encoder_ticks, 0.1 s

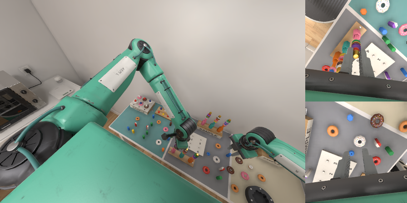R joints 57 55 -80 110 -114 80 111, 507 -278 152, 0 0 -100, -82 -57 0, 25. L joints 98 10 -128 119 77 -55 -130, 382 17 172, 0 0 -100, 88 48 1, 13. Torso joints 802. Base. Camera 124 37 791, 58 33 -75, 49 -87 0
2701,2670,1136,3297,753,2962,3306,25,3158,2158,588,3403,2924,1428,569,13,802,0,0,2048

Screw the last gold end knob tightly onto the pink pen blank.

2700,2669,1136,3295,752,2961,3306,25,3182,2138,562,3402,2934,1462,284,8,803,0,0,2048
